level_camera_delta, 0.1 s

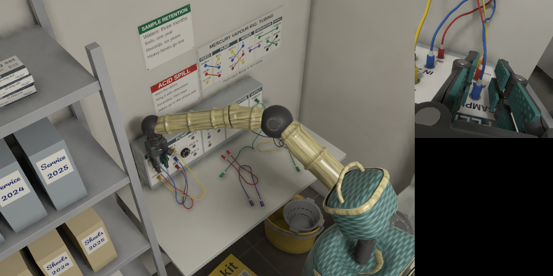R -297 1348 1200, -2 100 3, -78 0 -62, 26. Base. Camera 1539, -5 71 71, 100 7 0

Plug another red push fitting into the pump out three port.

R534474507500500499500 B500500500
